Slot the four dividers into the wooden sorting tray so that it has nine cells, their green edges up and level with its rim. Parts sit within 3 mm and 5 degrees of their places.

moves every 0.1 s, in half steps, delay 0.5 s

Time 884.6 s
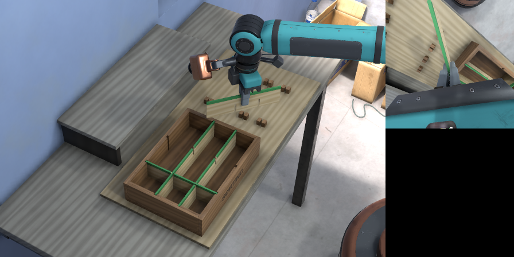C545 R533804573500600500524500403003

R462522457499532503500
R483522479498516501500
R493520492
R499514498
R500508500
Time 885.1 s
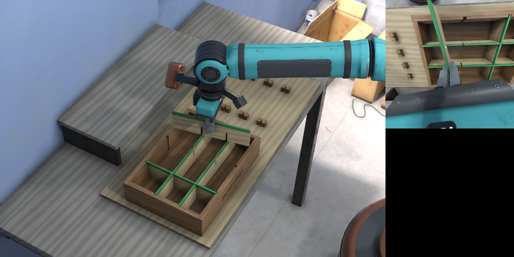C545 R509805547500600501459501409003

hold
hold
hold
R503498501
hold
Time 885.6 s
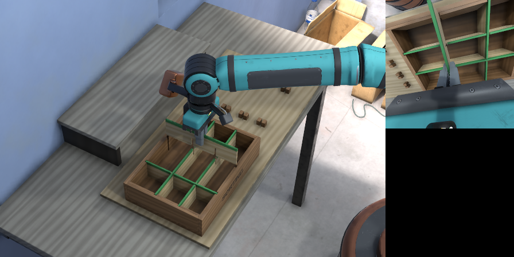C545 R506809543500600500450500413003

hold
R503498503
hold
hold
hold
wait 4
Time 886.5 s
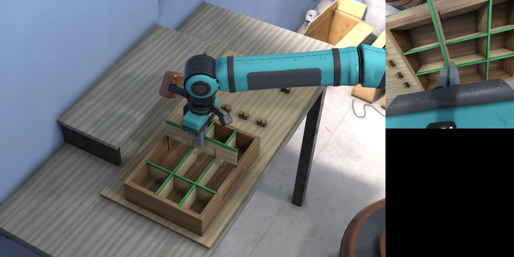C545 R506810543500600500450500413003

hold
R502500499
R502504499
R502508499
R503510501
R503510501
R503508501
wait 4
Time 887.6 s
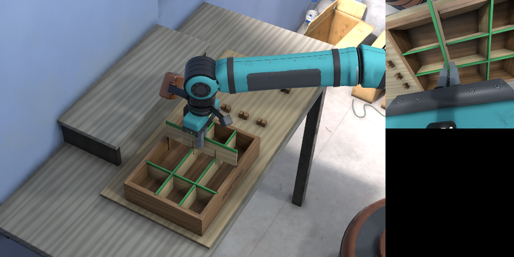C545 R506811543500600500450500413003

R502504499
R502512499
R502530499
R503546501
R503560501
R503562501
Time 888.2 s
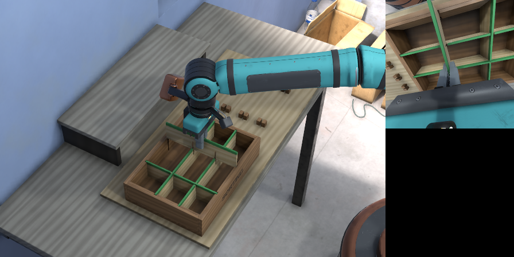C545 R506813543500600500450500413003

R502552499
R502534499500500500527
R502518499
hold
R503500501
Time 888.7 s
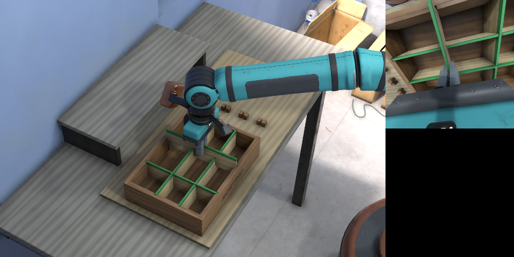C545 R506822543500600500450500413003

hold
hold
R503490501
R502480499
R502452499
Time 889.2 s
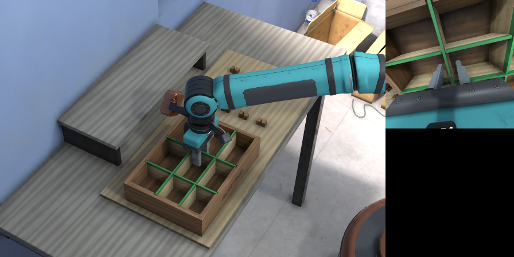C545 R506827543500600500450500413030

R502420499501500502540
R502388499501500502540
R503368501500500500540
R503366501500500500540
R503378501500500500536
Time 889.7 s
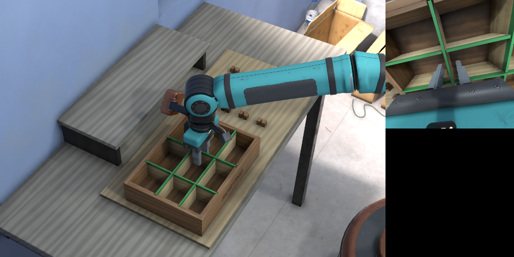C545 R506824543500600500450500413030

R502410499
R502440499
hold
hold
R503494501
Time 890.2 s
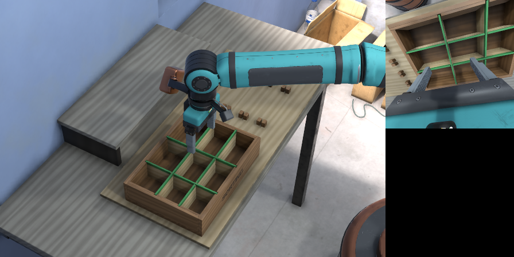C545 R506801543499600500450500413110

hold
hold
hold
hold
hold
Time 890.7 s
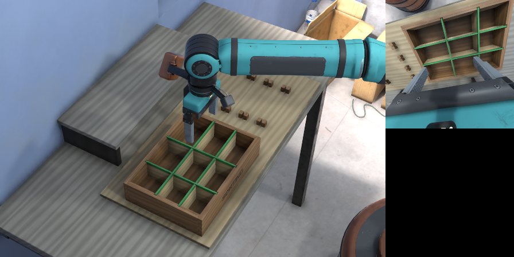C545 R506794543500600500450500413110

hold
hold
hold
hold
hold
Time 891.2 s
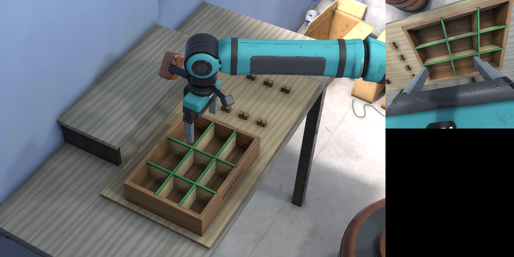C545 R506794543500600500450500413110

hold
hold
hold
hold
hold
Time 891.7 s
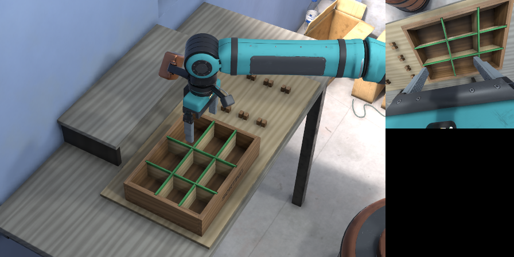C545 R506794543500600500450500413110

done
